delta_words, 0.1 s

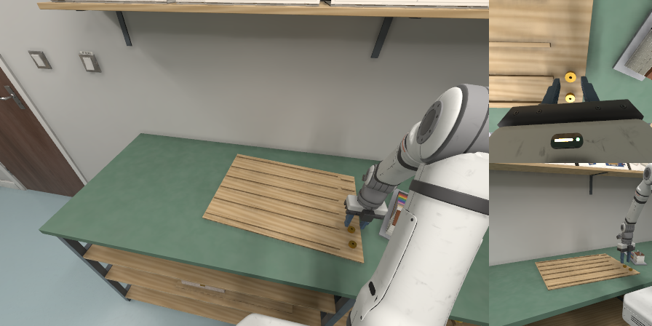R 388 644 425, 0 100 0, 98 0 -20, 41. Base. Camera 698, 0 65 76, 100 0 0

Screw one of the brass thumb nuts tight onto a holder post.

R down 6
